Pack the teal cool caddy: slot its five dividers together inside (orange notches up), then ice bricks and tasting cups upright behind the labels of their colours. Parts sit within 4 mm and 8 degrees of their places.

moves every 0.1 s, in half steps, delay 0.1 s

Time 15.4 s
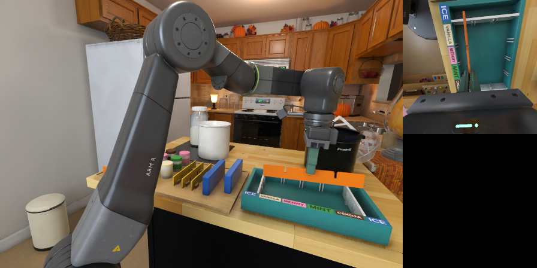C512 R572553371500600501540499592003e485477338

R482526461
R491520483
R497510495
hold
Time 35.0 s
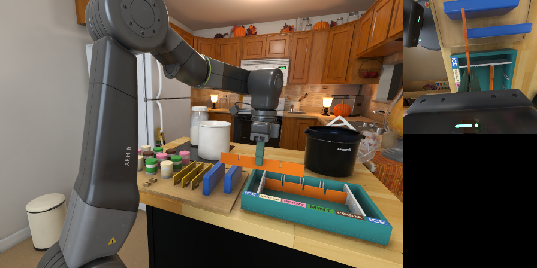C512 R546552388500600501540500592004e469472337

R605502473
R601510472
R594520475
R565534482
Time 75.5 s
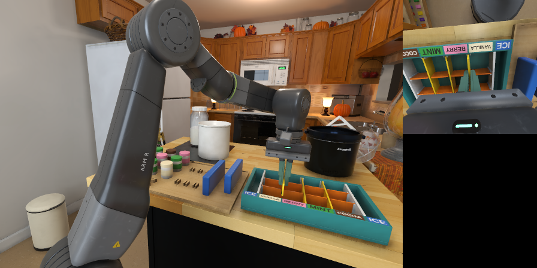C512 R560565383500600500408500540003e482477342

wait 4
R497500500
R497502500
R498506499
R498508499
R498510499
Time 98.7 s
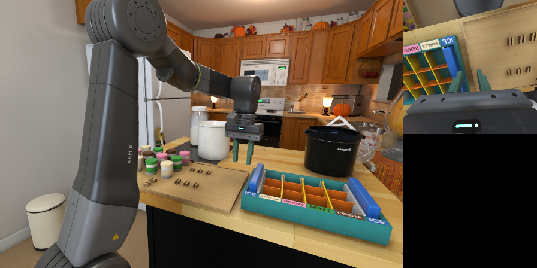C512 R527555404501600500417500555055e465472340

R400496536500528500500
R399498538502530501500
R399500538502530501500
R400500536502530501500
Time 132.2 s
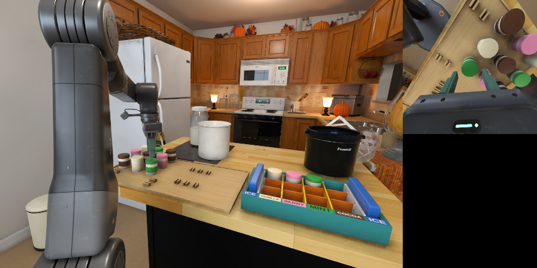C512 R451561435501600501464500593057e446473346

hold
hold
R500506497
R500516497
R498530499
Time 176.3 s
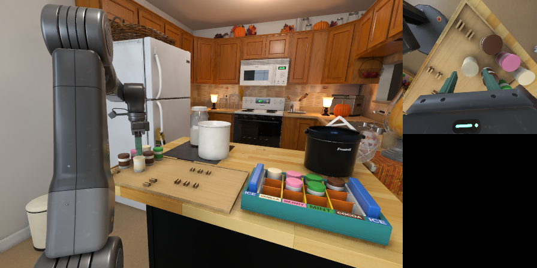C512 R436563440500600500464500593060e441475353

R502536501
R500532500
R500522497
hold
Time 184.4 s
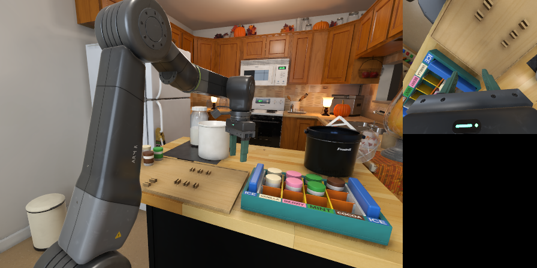C512 R526555413500600500464501593057e467474346

R403498549
R405498547
R405498547
R403498549
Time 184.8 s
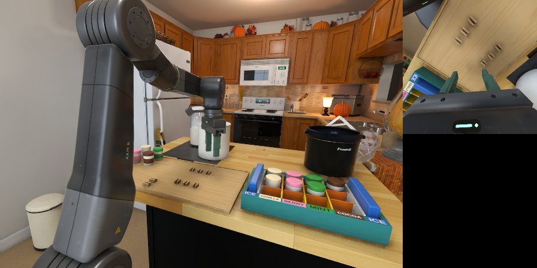C512 R504555425500600500464501593057e460473347

R405498550
R406498548
R405498547
R405498547
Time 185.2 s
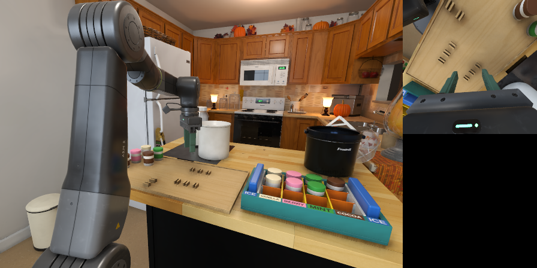C512 R486555435500600500464500593057e456474349

R405498547
R405498547
R406500548
R406502548
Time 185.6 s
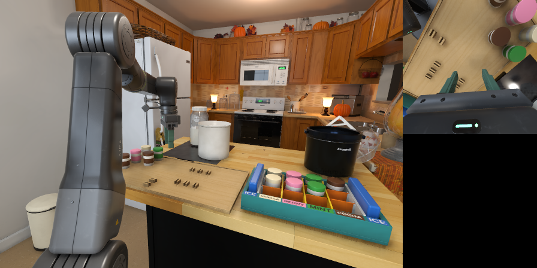C512 R461555447500600500464500593057e449477358

R407504547
R418512540
R433522534
R458524521
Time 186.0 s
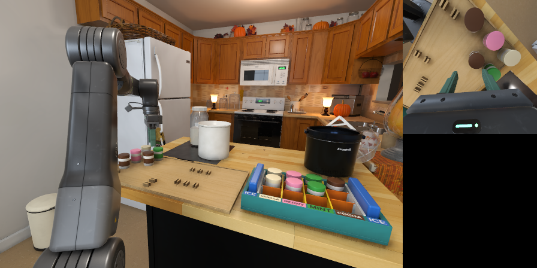C512 R443558457500600500464500593057e442481366

R481520508
R496510499
R501502498
hold
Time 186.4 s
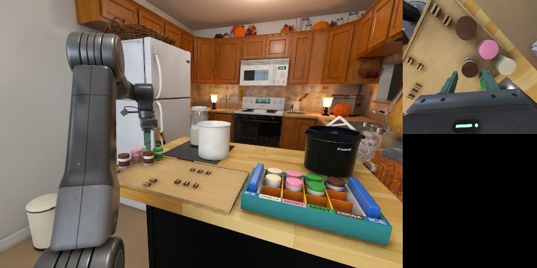C512 R440561458500600500464500593057e441482368

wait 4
R502498497
hold
hold
hold
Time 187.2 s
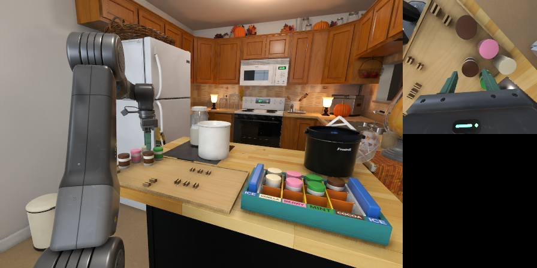C512 R441561458500600500464500593057e441482367

R501508498
R503518500
R503530500
R501538498
R501532498
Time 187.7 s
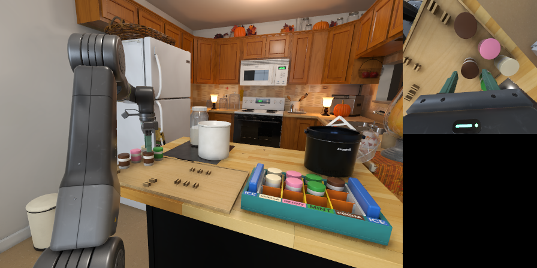C512 R441566458500600500464500593057e441482369

R501520498
R501510498
hold
R500498497
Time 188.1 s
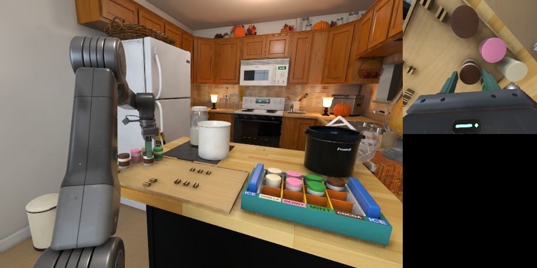C512 R441570458500600500464500593057e441483370

R500498497500500500486
hold
hold
hold
hold
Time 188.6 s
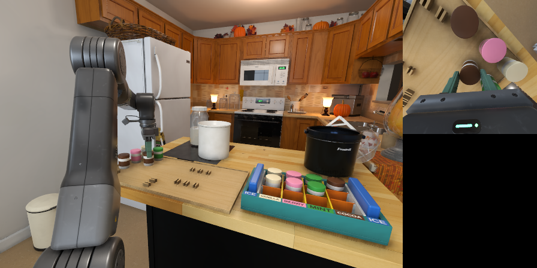C512 R441571458500600500464500593046e441483370

hold
R501486498
R501472498
R500450497
R501428496
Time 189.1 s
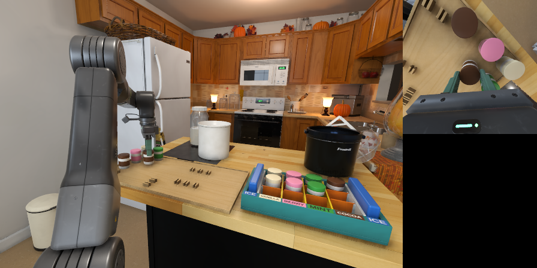C512 R441568458500600500464500593046e441483369

R508412493
R521410489
R552434472
R579464458
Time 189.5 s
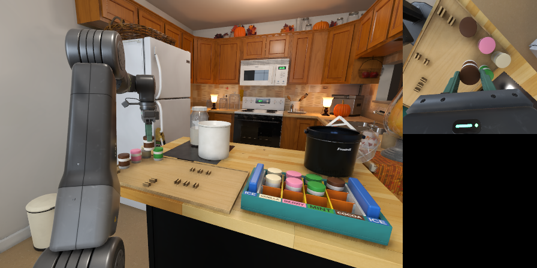C512 R445548457500600500464500593046e444479363

R594482452
R595492450
R595498450
R595500450
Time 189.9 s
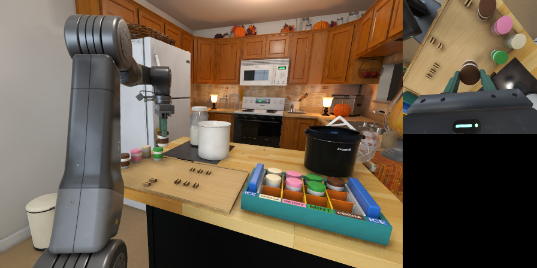C512 R465545446499600500464500593046e451475354

R595498450
R595498450
R595498450501500498500
R594498452
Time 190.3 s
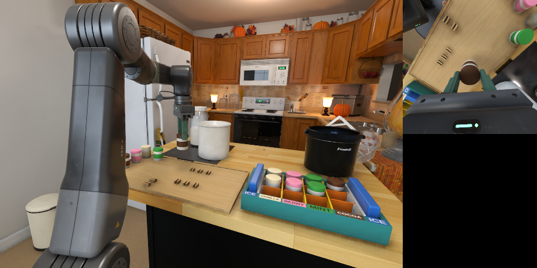C512 R486545435499600500464500593046e456474348

R595498450
R595500450
R595498450
R592498450
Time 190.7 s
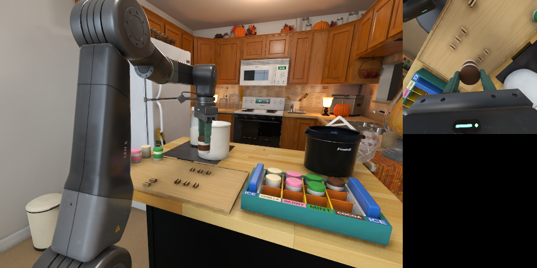C512 R508545425500600501464499593046e461473346

R592498450
R595498450
R595498450
R594498452
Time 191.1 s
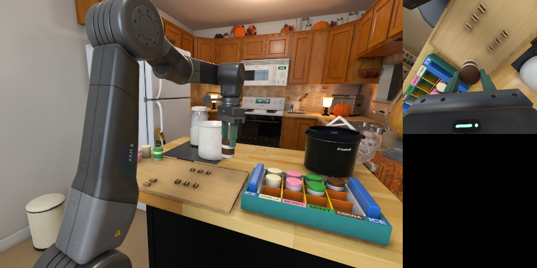C512 R526545415500600500464500593046e466474345

R592500450
R592498450
R594498452
R594498452
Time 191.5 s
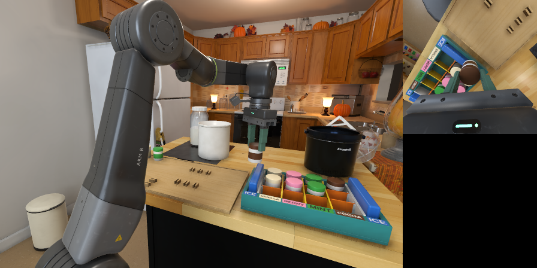C512 R550545403500600500464500593046e478477347

R592500450
R592500450
R592498450
R592498450
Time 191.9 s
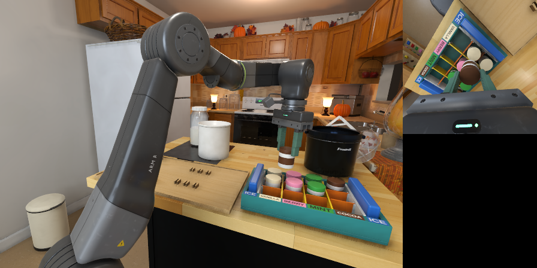C512 R571545392500600500464500593046e491482349

R592502450
R591506452
R581514459
R564522467
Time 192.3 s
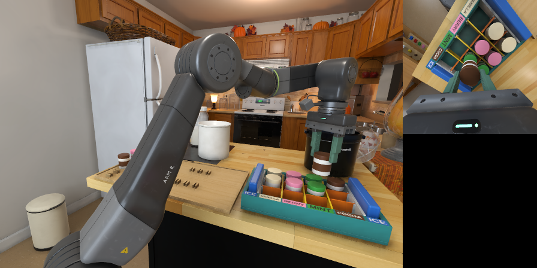C512 R590546383500600500464500593046e503489350

R537522478
R515518491
R501510498
hold
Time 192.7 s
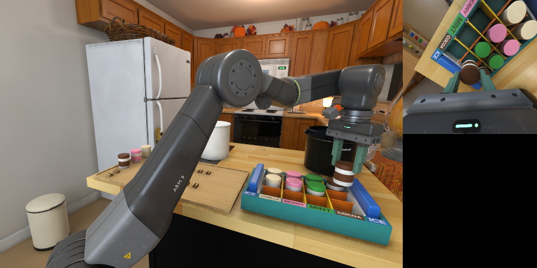C512 R600551378500600500464500593046e511494350

hold
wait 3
R494498501
hold
hold
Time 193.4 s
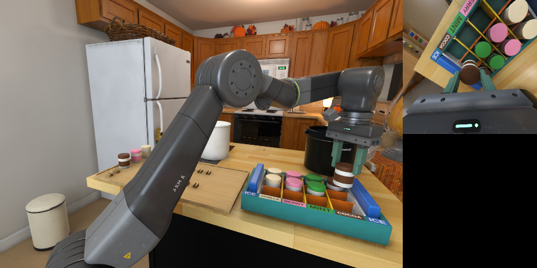C512 R599551378500600500464500593046e511494350

hold
R497508500
R497524500
R500546500
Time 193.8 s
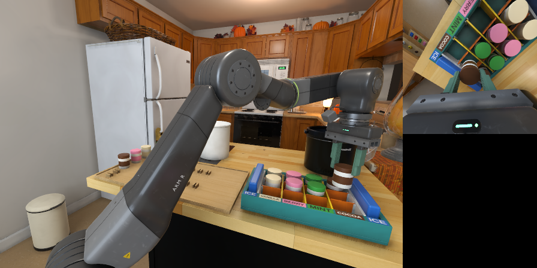C512 R599553378500600500464500593046e511493350

R500560500
R498558499
R496546499
R497532500
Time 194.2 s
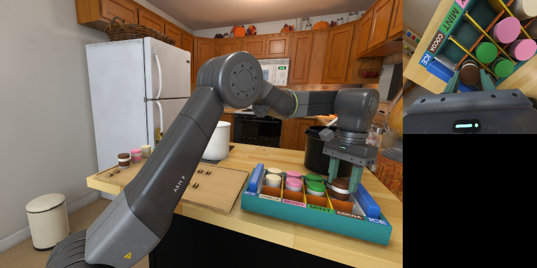C512 R599567378500600500464500593046e512494350

R497520500500500500511
R498508499
hold
hold
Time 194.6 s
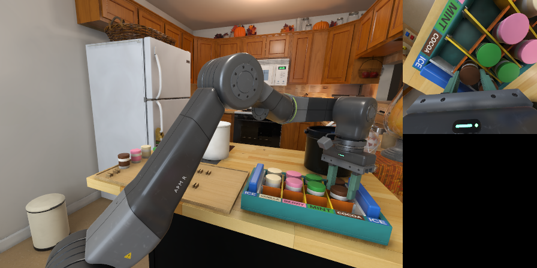C512 R599570378500600500464500593054e512495351

hold
hold
R497488500
R497472500
R492450504
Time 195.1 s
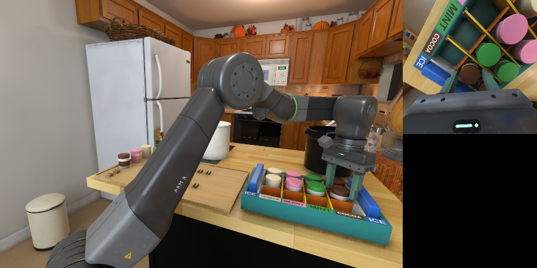C512 R599568378500600500464500593057e512495351

R479438511
R449448529
R423466546
R410482556
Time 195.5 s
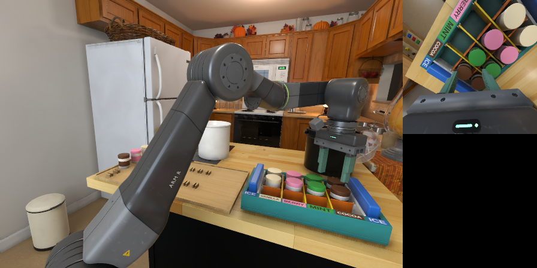C512 R592557383500600500464500593057e507491350

R409492558
R407496557
R407498557
R407498557
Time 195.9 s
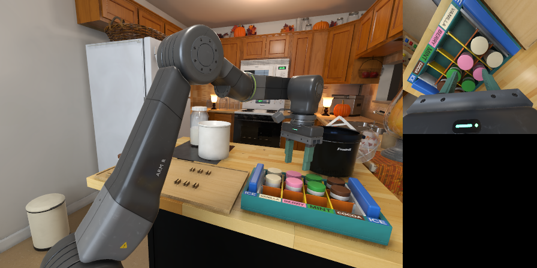C512 R571555396500600500464500593057e493484351

R408498555
R408498555
R408498555
R409498558
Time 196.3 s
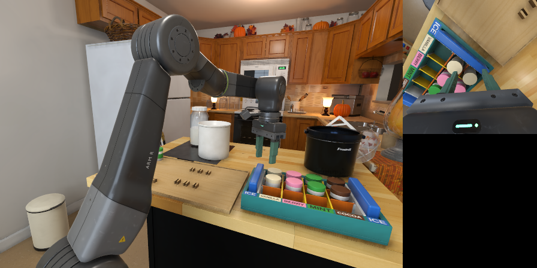C512 R551555409500600500464500593057e481479352

R409498558
R408498555
R410498554
R408498555
